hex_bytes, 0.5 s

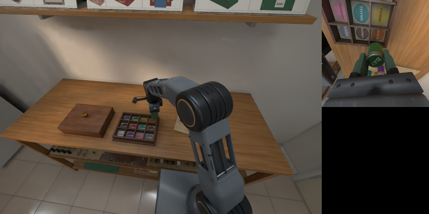R -39 555 453, 1 100 0, -16 0 99, 40. Base. Camera 1569, 0 75 66, 100 0 0

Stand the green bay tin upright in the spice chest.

D169AB7F980D806B32AD5800800800
